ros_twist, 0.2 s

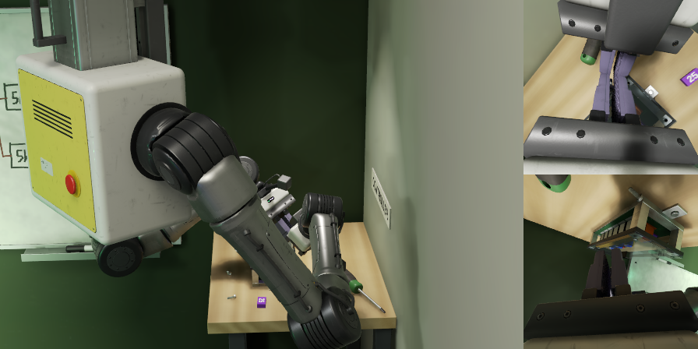R 463 5 99, 25 65 -72, -94 -3 -35, 7. L 456 36 116, 28 -64 -71, -94 -2 -35, 8. Base. Camera -624 -1296 884, 56 75 -34, 80 -61 -2

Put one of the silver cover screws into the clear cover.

right_twist: {linear: {x: 0.000, y: 0.000, z: 0.000}, angular: {x: 0.00, y: 0.00, z: 0.00}}
right_gripper: {position: 0.015}
left_twist: {linear: {x: 0.000, y: 0.000, z: 0.000}, angular: {x: 0.00, y: 0.00, z: 0.00}}
left_gripper: {position: 0.000}
cmd_vel: {linear: {x: 0.000, y: 0.000}, angular: {z: 0.00}}
